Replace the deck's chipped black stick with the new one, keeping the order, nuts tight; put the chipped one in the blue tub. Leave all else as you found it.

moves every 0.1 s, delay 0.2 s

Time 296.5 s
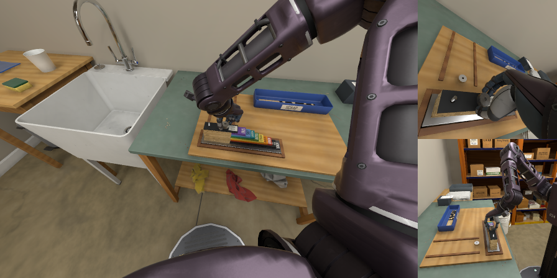C552 R516583336500600500559500580028t513518604i520559605m505558605r492536547l482535543e551495300

R500499500500444501500e576559493
R500499500501446500500r500500503e559552487
R500500500501447500500r500500502l501500501
R499500500500451500500l501500501
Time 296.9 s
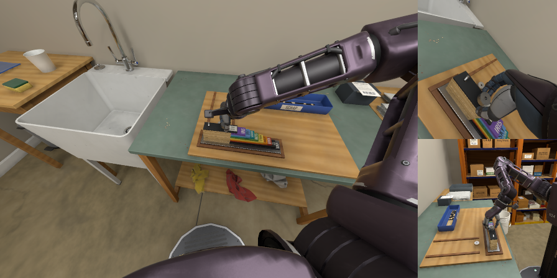C552 R515583335500600499481501598029t513518604i520560605m505560605r492534552l482533548e582514299

R498500500500455500500r500500501l500500501e514517494
R499500501500456501500r500500501l500500502e508526502
R500499501500456501500
R500500500500454500500
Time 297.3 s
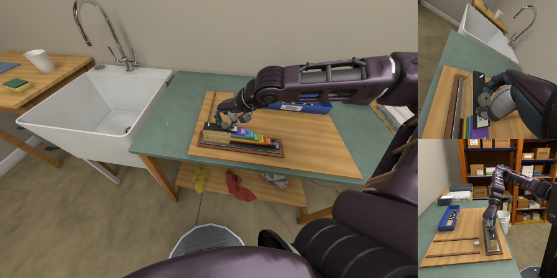C552 R516583335501600500420501560029t513518604i520560605m505560605r492534554l482533549e594525295

R498500499500451500500
R498500499500446500500
R498500499500444500500e470508526
R499501499500444500500e463494525
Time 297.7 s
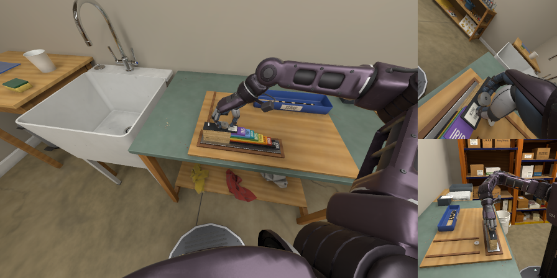C552 R516583336501600500400501497029t513518604i520560605m505560605r492534555l482533550e591534300

R499500499500459500500e470489517
R499499499501482500500
hold
hold
